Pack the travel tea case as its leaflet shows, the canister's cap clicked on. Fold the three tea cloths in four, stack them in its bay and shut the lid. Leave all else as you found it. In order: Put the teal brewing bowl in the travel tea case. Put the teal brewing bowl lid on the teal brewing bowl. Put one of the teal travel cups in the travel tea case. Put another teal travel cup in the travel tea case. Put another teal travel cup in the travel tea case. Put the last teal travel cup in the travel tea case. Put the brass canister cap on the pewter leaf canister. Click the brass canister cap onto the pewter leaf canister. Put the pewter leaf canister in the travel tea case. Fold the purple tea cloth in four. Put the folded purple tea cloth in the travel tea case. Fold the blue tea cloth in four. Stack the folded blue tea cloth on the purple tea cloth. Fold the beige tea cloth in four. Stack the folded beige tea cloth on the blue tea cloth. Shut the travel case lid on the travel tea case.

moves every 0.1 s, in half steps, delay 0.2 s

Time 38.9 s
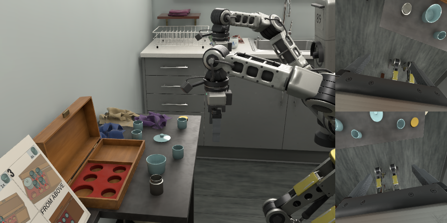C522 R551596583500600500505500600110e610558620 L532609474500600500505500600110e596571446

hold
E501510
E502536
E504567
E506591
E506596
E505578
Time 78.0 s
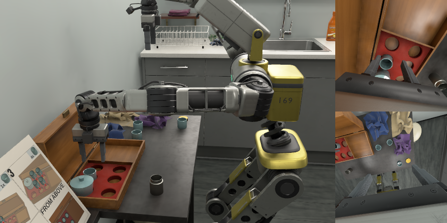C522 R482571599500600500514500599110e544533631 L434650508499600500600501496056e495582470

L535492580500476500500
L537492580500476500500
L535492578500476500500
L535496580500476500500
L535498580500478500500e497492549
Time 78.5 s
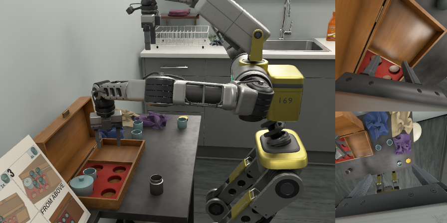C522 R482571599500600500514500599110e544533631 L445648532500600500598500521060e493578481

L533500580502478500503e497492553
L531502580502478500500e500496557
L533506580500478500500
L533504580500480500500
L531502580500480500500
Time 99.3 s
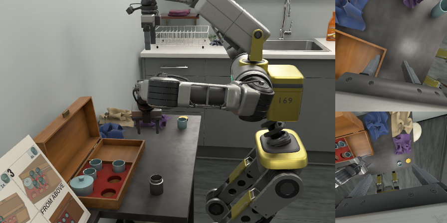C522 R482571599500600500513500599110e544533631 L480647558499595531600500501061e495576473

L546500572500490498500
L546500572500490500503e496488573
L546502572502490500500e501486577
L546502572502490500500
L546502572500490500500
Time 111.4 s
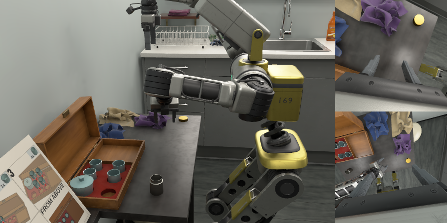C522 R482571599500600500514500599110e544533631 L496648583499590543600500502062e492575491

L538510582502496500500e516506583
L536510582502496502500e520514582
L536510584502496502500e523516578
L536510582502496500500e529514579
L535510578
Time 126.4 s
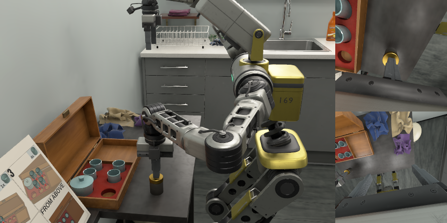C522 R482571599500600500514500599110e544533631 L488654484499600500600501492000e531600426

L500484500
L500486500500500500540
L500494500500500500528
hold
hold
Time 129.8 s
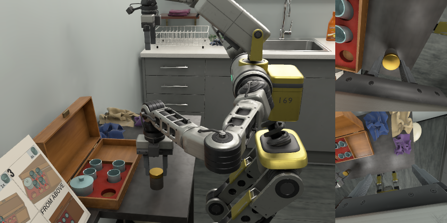C522 R482571599500600500514500599110e544533631 L488651484500600500600500491045e531599426

L494484499
L486472498
L473464496
L452470491
L436482487500502500500
L425490486500504500500
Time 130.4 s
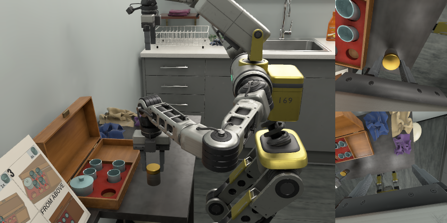C522 R482571599500600500514500599110e544533631 L483645483500600500600500491045e527599428

L421496487500504500500e463498525
L419498485500504502500
L419500485
L425504486500502502500
L436508489500504502500
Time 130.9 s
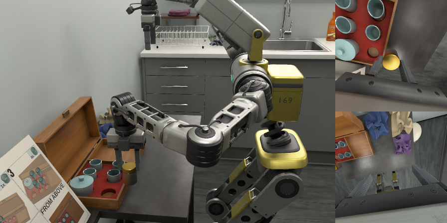C522 R482571599500600500514500599110e544533631 L465643480501600500599499488045e519599434

L454514490
L473518494
L485516496498500500500
L494512499
hold
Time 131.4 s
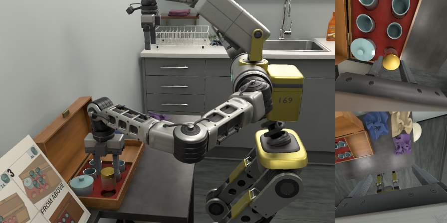C522 R482571599500600500514500599110e544533631 L450647477500600500599500486045e512600441

hold
hold
L500504500
L500510500
L500516498
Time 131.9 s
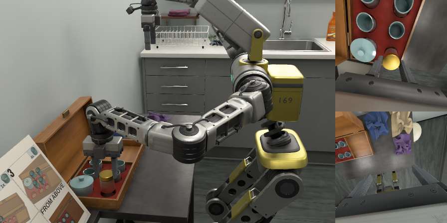C522 R482571599500600500514500599110e544533631 L449648477500600500599500486045e511601441

L500518498
L500520500
L500520500
L500516500
L500512500
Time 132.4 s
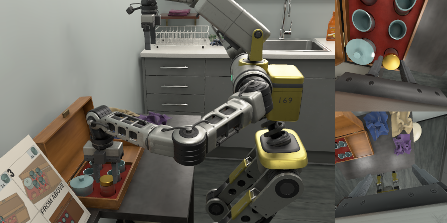C522 R482571599500600500514500599110e544533631 L449653477500600500599500486045e512602441

hold
hold
L500502500500500500510
hold
hold
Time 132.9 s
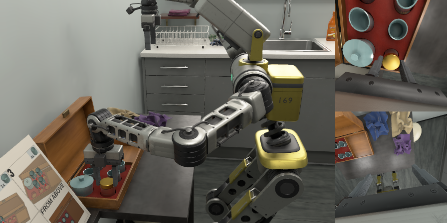C522 R482571599500600500514500599110e544533631 L449655476500600500599500486053e512603441

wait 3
R500504502 L500490500
R499510504500500500495e495508511 L500478502
R495518511500502500500 L503464506502500500500
R494528517500502500494 L506456511
R493536519500502500500 L514462530504496499500
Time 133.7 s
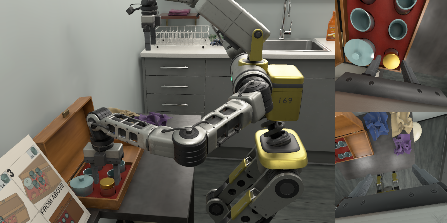C522 R482572599500600500513500599105e544533632 L449653477500600500599500486055e512603441

R491542523500502500494 L526472553508494501497
R491548525500502500500e494524529 L534484570512494500500e500496500
R492548527500504500493e493528533 L537492578514494498500
R490548528 L540494581514494498500
R490550528500502500494 L540494585514494498500
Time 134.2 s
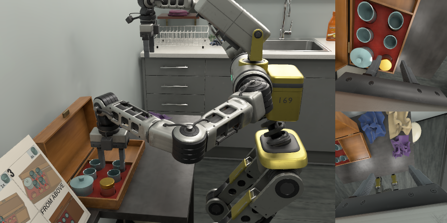C522 R480582605500600500515500599093e543538638 L454644487499600506599501490052e511601441

R491550525500504500500e494528527 L542496585516494498500
R491548525500504500494 L540496585516494498496
R490550528e492534527 L540494583514492500500
R490550528500502500493e492536527 L540494583514492500500
R492550527500504500500 L540494583514494498500
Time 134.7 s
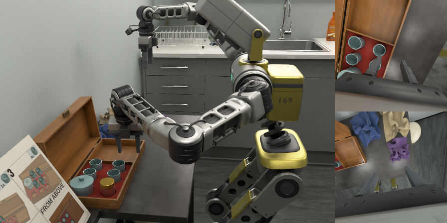C522 R477596612500600500519500598074e541545645 L465643510500598519600501496048e509603444

R491548525500504500494 L540494583514494498497
R489546526e497530519 L538496584514494500500
R490548528500502500494e495536521 L534498582514494500500
R490550528500504500500e495532519 L530502585512494498500
R492550527500504502494 L526506587510496501497
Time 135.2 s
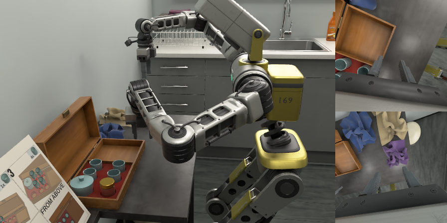C522 R475609619500600500521500598061e539553651 L476641533499595531600501503045e504606452

R492550527 L525508589510496501500
R491548525500502500494 L523508590510496501500
R489546526 L522510588508496501500
R489546526500504500493 L522510586508496501497e482508561
R492548527 L522508586510494503500
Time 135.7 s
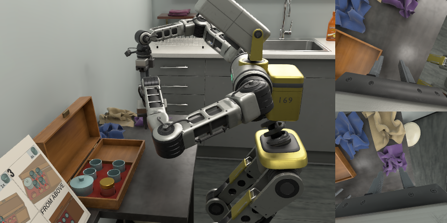C522 R472623627500600500524500597043e538561655 L483642557497591540600500507042e498611466

R492550527500502500496 L522508586510494503500
R491546523500502500500 L522508588508496501500
R493540519e493528507 L522508588508496501497
R494534515500502500500e495526507 L522508586508496501500
R496532513 L522510588510496501500
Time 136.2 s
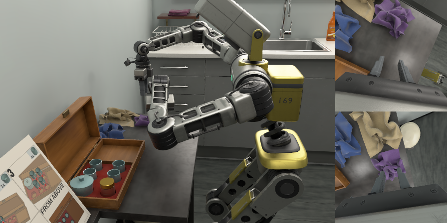C522 R469637634500600500526500596032e536569658 L490645583494588548599500512036e494614489

R495530509 L522508588510494501500
R497530506 L524508586508494503497
R497526506 L522508586508496503500
R499526506 L522508586510496501500
R497528506 L519512580508496501500
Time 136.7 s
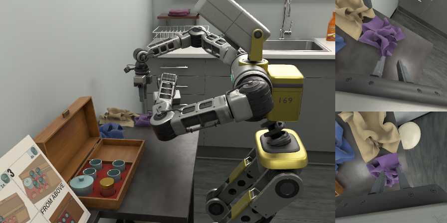C522 R468645637500600500527500596032e535574658 L496648607490583554599501517033e497617509

R497528506 L514516573506496501500
R497528506 L506520558506498501500
R497526506 L500524542
R497526505 L497528535
R497524506 L496528533
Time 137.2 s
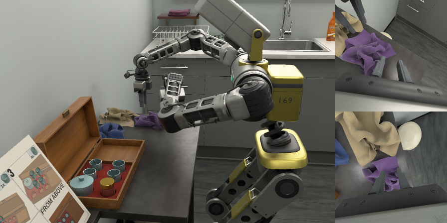C522 R467652639500600500527500596032e534577658 L499651625488580559598500519033e503618522

R499522506e498518502 L494528531
R499520504e501520504 L496526529
R498514502 L497520523
R498508502 L498512514
L499506504
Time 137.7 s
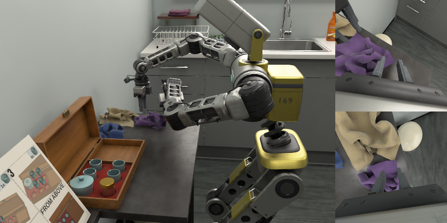C522 R467659640500600500527500596032e533581658 L498659635488580559598500519033e509620531

hold
L500500500
hold
R500502500
R500508500 L498506502
R500516500 L496512503
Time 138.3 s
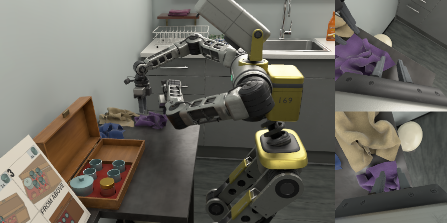C522 R467660640500600500527500596032e533582658 L498661636488580559598500519033e509620532

R500524498 L496518503
R500528498 L494522503
R500528498 L496520503
R500522500 L498514500
R500516500 L500510500
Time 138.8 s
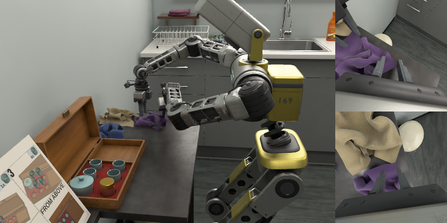C522 R467665640500600500527500596032e532584658 L497665637488580559598500519033e510621532

R500510500 L498508498
L500504500500500500497
hold
hold
hold
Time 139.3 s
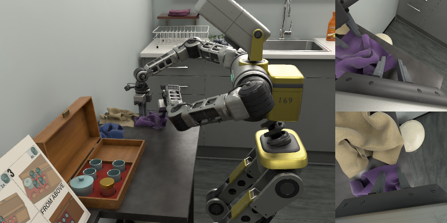C522 R467668640500600500527500596032e531586657 L497666637488580559598500519030e511622532

hold
R500504500500500500495 L500504500500500500497
R500504500500500500490 L500504500500500500492
hold
R500504500500500500496 L498504500498500498496
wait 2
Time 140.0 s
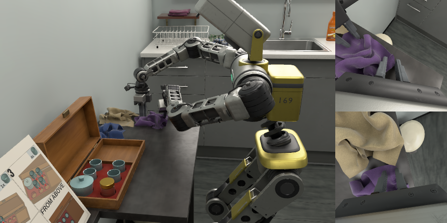C522 R466668640500600500527500596022e531586657 L497666637488579560598500519023e511622532

hold
R500504502500500500495 L498504500500500500495
hold
hold
hold
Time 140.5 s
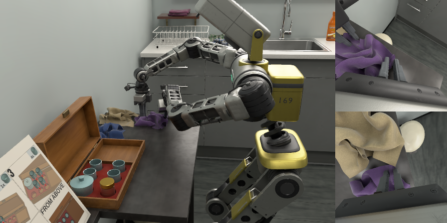C522 R466668640500600500527500596013e531586657 L497666637488580559598500519014e511622533

R500504500500500500496 L500504498500500500496
hold
hold
hold
R500504500500500498497 L500504500498500500497
hold
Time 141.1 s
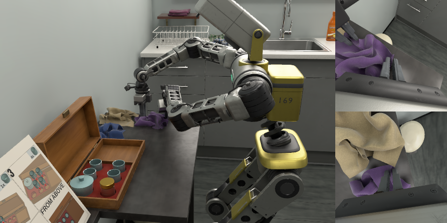C522 R466668640499600500527500596009e531586657 L497666637488579560598500519009e511622532

R500504502500500500504 L498504500498500498504
hold
R502504502500500500495 L500504500500498500495
hold
hold
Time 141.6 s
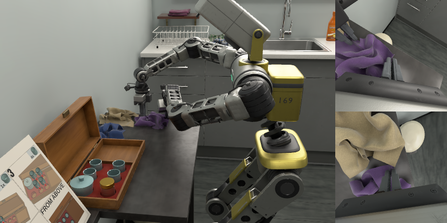C522 R466668640500600500527500596004e531586657 L497666637488580559598500519003e511622532

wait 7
R502500500 L500500498
R502494500 L499494496e492490497
R504482497 L501482494
R503472495 L505472491
R503466495 L504466487
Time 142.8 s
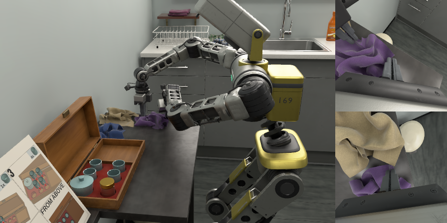C522 R467666640500600500527500596002e532585658 L497665636488580559598500520003e510621531

R505464495 L504464487
R505464493 L504462487
R505464493 L504462487
R505464495 L504464487
R503466495 L504468487
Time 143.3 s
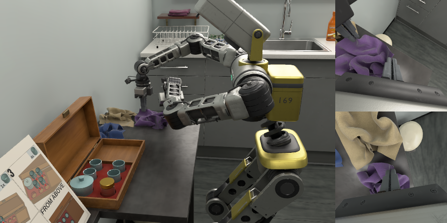C522 R468658638500600500527500596002e533581659 L498656633488580559598500520003e507619529

R503476495 L503478492
R502486498 L501486496
R500494500
hold
hold
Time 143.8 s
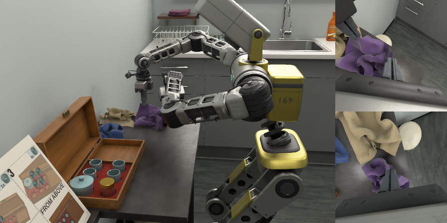C522 R469651637500600500527500596002e535578660 L499649630488580559598500520003e504616527

L500500500
R500498500500502500500 L500498498500502500500
R502490498 L501490494
R503478495500504500500 L504478487498504500500
R505458493500508500500e506476499 L509460477498508498500
R505442491500510500500 L513446466498512498500
R507434489500512500500 L513438460498512500500
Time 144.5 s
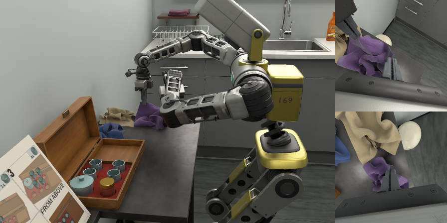C522 R469647637500600500529500596002e536576660 L500646628489580559598500517003e502614524

R507434489500514498500 L515436460496512501500
R509434489500514498500 L515436460496514499500
R510436484500516500500 L512440456496514499500
R515442478500520500500 L509446448496516501500
R520450473500524500500e511470494 L508452442494518501500
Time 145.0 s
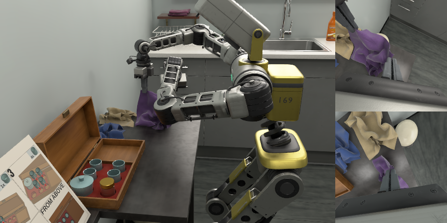C522 R471630634500600500541500591002e539569659 L503629617497582558600500506003e497608517

R522456467500528500500 L507456436492520501500e483474462
R525458464500530500500 L507458434492522501500e484474460
R525458464500530500500 L505460433492522501500
R526458466500530500500 L505462433492522501500
R525460464500532498500 L505460433492522501500
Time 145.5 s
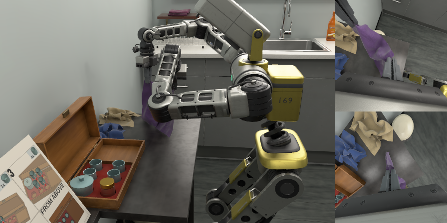C522 R476618626500600500560500580002e541563658 L505617603505584553599501490003e494602509

R527460464500532498500 L505458433492522499500
R527460462498530500500 L505460433492522499500
R529464460500530500500 L505466433492522501500
R534474453500530500500 L505474433492522503500
R537482444500530500500 L503482431494522503500e497478450
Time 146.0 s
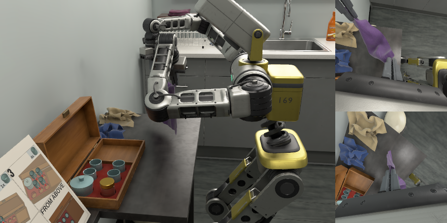C522 R484606617500600500580500560002e544556657 L507606584514588545595500470003e491597499

R540486440500530500500 L502486429494524503500e498470440
R542486436500530500500e505468479 L502488427494524503500e503470435
R543488435498530498500e505464477 L502488427496524503500e506476439
R544488435498530498500 L502488427496524503500e510474438
R542490436500530500500 L502490427494524503500e512476442
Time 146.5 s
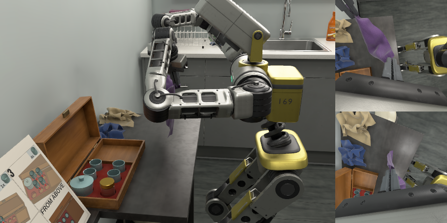C522 R494601602500600501594500535002e545550652 L508601565520591537587501450003e491591485

R542488436500532500500 L502490427494524503500e516472441
R543490435498532500500 L502490427494524503500e521470434
R542490438498530500500 L502488429496524503500e524472438
R540488438500528500500 L501488431496524503500e525474446
R537490444500526498500 L499490437494522503500e524478452
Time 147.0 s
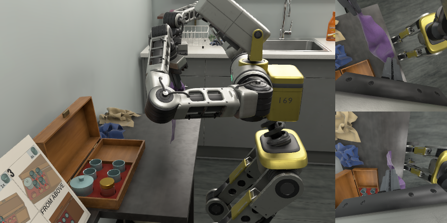C522 R506598584500600500600500507002e546540644 L508598545525593528573501432003e495584467

R529494460500520498500 L502494453496516503500e518488467
R517496477500512500500 L500496474498510500500e510496482
R507498491 L501498490498504500500e503500494
L499500496
L500500500
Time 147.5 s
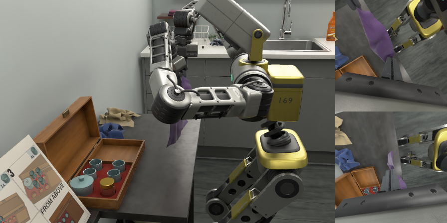C522 R514596571500600501599500487002e547533635 L509596531527594521561500420003e500580457

hold
hold
hold
hold
hold
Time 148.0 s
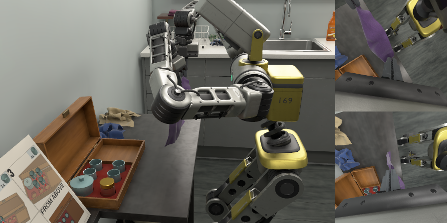C522 R514596571500600500599500486002e547533635 L509596530527594521560500420003e501580457

hold
hold
hold
hold
hold
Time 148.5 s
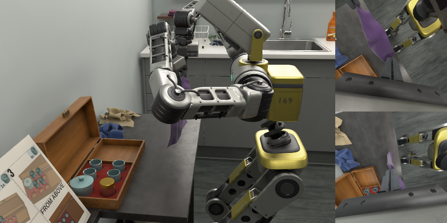C522 R514596571500600500599500487002e547533635 L509596530527594521561500420003e500580457

hold
hold
hold
hold
hold
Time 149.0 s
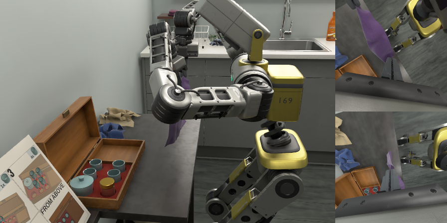C522 R514596571500600500599500487002e547533635 L509596530527594521561500420003e500580457

hold
hold
hold
R500500502 L499500496
R501500506 L499500492
